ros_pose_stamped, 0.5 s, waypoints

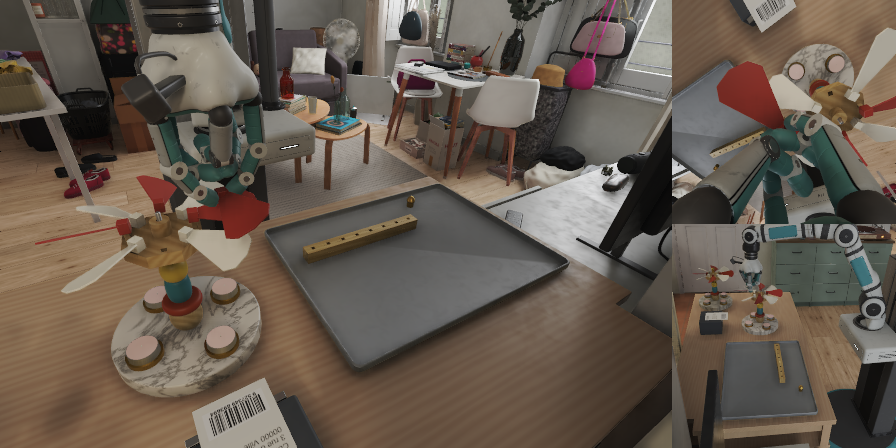R 612 -171 248, 2 3 -100, -100 -5 -2, 25, tips 0 29 98, 12 -3 148, 5 -15 115, -4 -17 113, -11 -3 146. Base. Camera 959 -258 431, -68 47 -56, 55 83 3
pose: {position: {x: 0.6123, y: -0.1715, z: 0.2479}, orientation: {x: -0.725, y: 0.689, z: 0.005, w: 0.020}}
gripper: {position: 0.0254}
thumb: {thumb_x: 0.0000, thumb_y: 0.0292, thumb_z: 0.0980}
index: {index_x: 0.0124, index_y: -0.0032, index_z: 0.1476}
middle: {middle_x: 0.0053, middle_y: -0.0146, middle_z: 0.1149}
ring: {ring_x: -0.0043, ring_y: -0.0167, ring_z: 0.1133}
little: {little_x: -0.0113, little_y: -0.0031, little_z: 0.1462}
base: {forward: 0.0000, left: 0.0000, turn_left: 0.000}

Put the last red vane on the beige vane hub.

pose: {position: {x: 0.5945, y: -0.2395, z: 0.2165}, orientation: {x: -0.650, y: 0.757, z: 0.037, w: 0.053}}
gripper: {position: 0.0309}
thumb: {thumb_x: 0.0000, thumb_y: 0.0283, thumb_z: 0.1000}
index: {index_x: 0.0033, index_y: -0.0024, index_z: 0.1429}
middle: {middle_x: -0.0117, middle_y: -0.0167, middle_z: 0.0952}
ring: {ring_x: 0.0127, ring_y: -0.0177, ring_z: 0.0951}
little: {little_x: -0.0036, little_y: -0.0025, little_z: 0.1426}
